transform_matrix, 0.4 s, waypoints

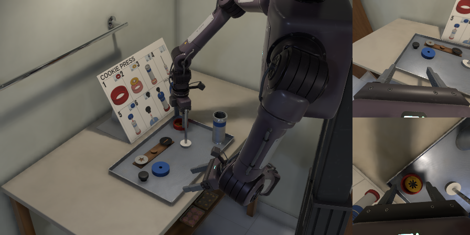R 426 -414 39, 0 0 -100, -52 85 0, 78. L 325 -28 72, 85 -11 -51, -12 -99 0, 84. Base. Camera 183 1030 1082, 15 -80 -58, -98 -18 0
right matrix: -0.854 -0.520 0.001 0.426 -0.520 0.854 0.004 -0.414 -0.003 0.003 -1.000 0.039; gripper: 0.078
left matrix: 0.511 -0.123 0.851 0.325 -0.060 -0.992 -0.107 -0.028 0.857 0.003 -0.515 0.072; gripper: 0.084
base: 0.000 0.000 0.000

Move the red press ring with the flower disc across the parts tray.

right matrix: -0.854 -0.520 0.001 0.425 -0.520 0.854 0.004 -0.414 -0.003 0.003 -1.000 0.018
left matrix: 0.512 -0.123 0.850 0.325 -0.060 -0.992 -0.107 -0.028 0.857 0.003 -0.515 0.071
